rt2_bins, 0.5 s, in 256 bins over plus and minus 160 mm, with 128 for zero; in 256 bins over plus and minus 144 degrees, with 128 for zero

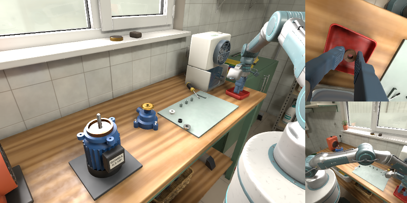R 644 -376 37, -3 6 -100, -39 92 7, 29. Base. Camera -127 487 539, 81 -31 -50, -35 -94 3

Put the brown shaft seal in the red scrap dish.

0 128 128 115 128 128 128 255 128 128 128
